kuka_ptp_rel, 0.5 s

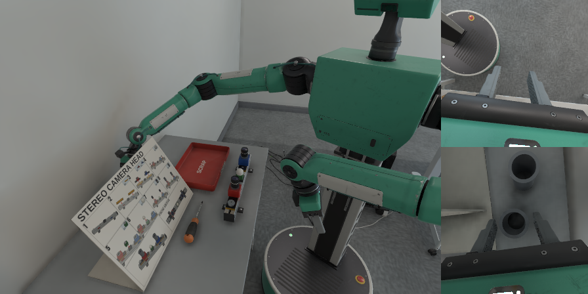R joints 58 68 -78 62 -71 50 -50, 636 -630 48, 37 23 -90, 53 -85 0, 61. L joints 89 16 -102 109 -82 100 -149, 422 55 184, -19 37 -91, 89 46 0, 45. Torso joints 749. Base. Camera 964 186 744, -61 -58 -54, -69 73 -1

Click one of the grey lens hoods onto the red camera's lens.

R: PTP_REL {A1 -0.12, A2 0.03, A3 -0.08, A4 0.26, A5 -0.30, A6 -0.52, A7 0.17}
R: GRIP(21.5)
